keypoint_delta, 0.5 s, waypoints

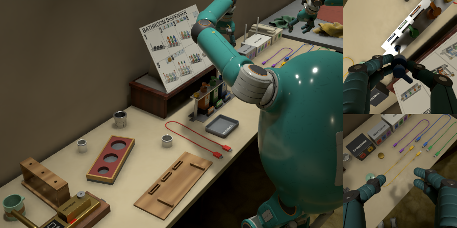R 609 666 1784, -10 82 56, 98 0 18, 50, tips 0 -34 146, 12 33 147, -12 33 147. L 235 713 1633, -2 100 -2, -100 -2 -8, 21, tips 0 20 145, 12 -19 146, -12 -18 146. Base. Camera 969, 0 54 84, 100 0 0

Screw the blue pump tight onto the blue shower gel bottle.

R500500500495500498503500500t500500500i500500500m500500500 L503560505518500503487499502t500490496i500508497m500508497 B500500500
